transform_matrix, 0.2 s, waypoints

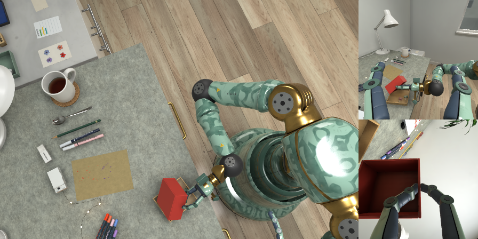R 431 -30 127, 96 28 -6, -16 70 70, 0, tips 0 -2 96, 0 5 96. L 314 70 339, 31 -95 -7, -95 -31 0, 83, tips 0 50 96, 0 -49 97. Camera 431 -58 1047, -9 -21 -97, -92 39 0
right matrix: -0.238 -0.156 0.959 0.431 0.661 0.698 0.277 -0.030 -0.712 0.699 -0.063 0.127; gripper: 0.000; thumb: 0.000 -0.002 0.096; index: 0.000 0.005 0.096
left matrix: 0.026 -0.951 0.309 0.314 -0.066 -0.310 -0.949 0.070 0.997 0.004 -0.071 0.339; gripper: 0.083; thumb: 0.000 0.050 0.096; index: 0.000 -0.049 0.097

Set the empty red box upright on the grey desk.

right matrix: -0.343 0.025 0.939 0.450 0.723 0.645 0.247 -0.056 -0.599 0.764 -0.239 0.151; thumb: 0.000 0.018 0.081; index: 0.000 -0.022 0.074
left matrix: 0.025 -0.951 0.309 0.314 -0.066 -0.310 -0.948 0.070 0.997 0.003 -0.071 0.339
